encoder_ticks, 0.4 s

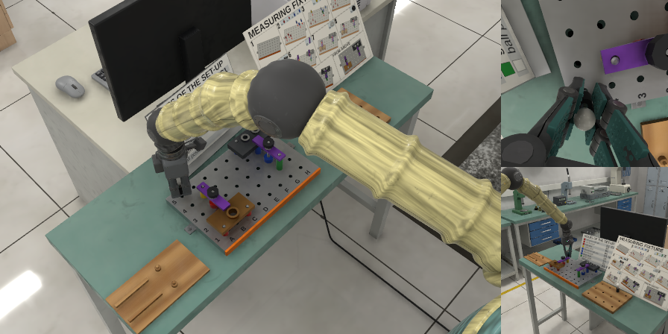R joints 112 -15 -7 71 18 -42 118, 901 -93 61, 0 0 -100, -87 50 0, 13. Torso joints 767. Camera 166 344 1212, 45 -42 -79, -71 -71 -3
3326,1878,1971,2855,2248,1566,3390,13,767

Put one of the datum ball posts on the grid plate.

3311,1877,1968,2846,2249,1572,3391,0,767
